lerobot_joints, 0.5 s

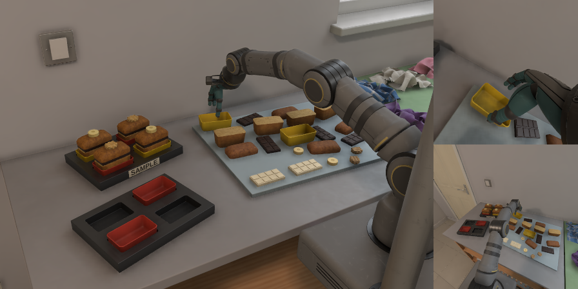R joints -12 60 -9 45 2 38 27, 719 100 78, 4 16 -99, 97 -24 0, 67, tips 13 -1 104, 18 79 105, 3 79 105. Torso joints 535. Base. Camera -397 692 693, 76 -41 -51, -47 -88 1
{"j1.pos": -12.4, "j2.pos": 60.3, "j3.pos": -9.3, "j4.pos": 44.8, "j5.pos": 1.6, "j6.pos": 37.8, "j7.pos": 26.6, "grip.pos": 83, "thumb_x.pos": 12.9, "thumb_y.pos": -0.6, "thumb_z.pos": 104.4, "index_x.pos": 18.0, "index_y.pos": 78.8, "index_z.pos": 105.4, "middle_x.pos": 3.4, "middle_y.pos": 79.0, "middle_z.pos": 105.3, "t1.pos": 534.8, "forward.pos": 0.0, "left.pos": 0.0, "turn_left.pos": 0.0}

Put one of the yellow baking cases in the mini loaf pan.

{"j1.pos": -12.5, "j2.pos": 61.3, "j3.pos": -9.4, "j4.pos": 45.9, "j5.pos": 1.6, "j6.pos": 35.7, "j7.pos": 26.8, "grip.pos": 83, "thumb_x.pos": 13.1, "thumb_y.pos": -0.4, "thumb_z.pos": 104.4, "index_x.pos": 18.0, "index_y.pos": 78.2, "index_z.pos": 105.3, "middle_x.pos": 3.5, "middle_y.pos": 78.5, "middle_z.pos": 105.3, "t1.pos": 534.8, "forward.pos": 0.0, "left.pos": 0.1, "turn_left.pos": 0.0}
